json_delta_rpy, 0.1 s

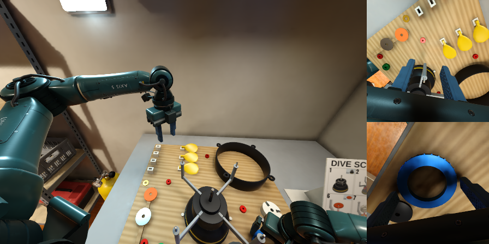R 317 -194 42, 1 -1 -100, 36 93 0, 110. L 430 220 290, 0 0 -100, 88 -47 0, 46. Base. Camera 113 32 582, 79 30 -54, 35 -94 0

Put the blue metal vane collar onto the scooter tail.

{"right": {"position": {"x": -0.4, "y": -0.1, "z": -5.8}}}
